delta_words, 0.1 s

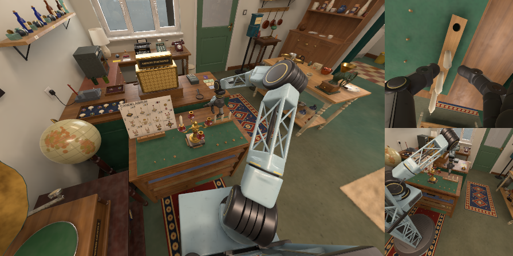R 205 765 835, -1 100 -1, -55 0 84, 32, tips 0 -29 176, 30 124 157, 0 27 178, -30 124 157. Base. Head -8 49. Camera 910, 0 75 66, 100 0 0

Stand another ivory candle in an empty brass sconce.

R right 1 down 6 away 1 tipaway 1 open 1t500499500i500500500m500501500r500500500 B500500500 E499500
